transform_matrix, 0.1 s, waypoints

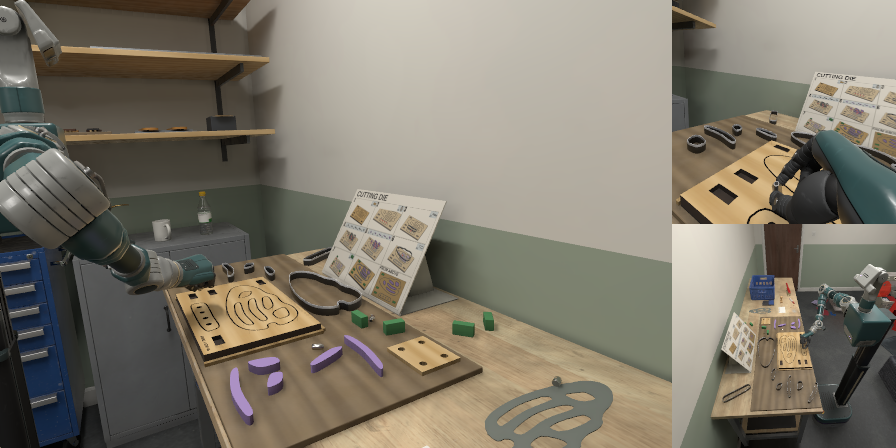R 349 -95 93, 20 64 -75, 89 20 40, 0, tips 16 36 124, 16 59 126, 7 44 66, -10 42 58, -22 41 53. Base. Camera 194 -1117 416, 46 86 -19, 87 -48 -5
matrix: -0.401 0.895 0.195 0.349 0.746 0.196 0.636 -0.095 0.531 0.401 -0.747 0.093; gripper: 0.000; thumb: 0.016 0.036 0.124; index: 0.016 0.059 0.126; middle: 0.007 0.044 0.066; ring: -0.010 0.042 0.058; little: -0.022 0.041 0.053
base: 0.000 0.000 0.000

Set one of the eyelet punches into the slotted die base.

matrix: -0.322 0.909 0.265 0.343 0.765 0.085 0.639 -0.095 0.558 0.409 -0.722 0.088; gripper: 0.001; thumb: 0.016 0.042 0.122; index: 0.016 0.053 0.124; middle: 0.007 0.044 0.065; little: -0.021 0.041 0.052
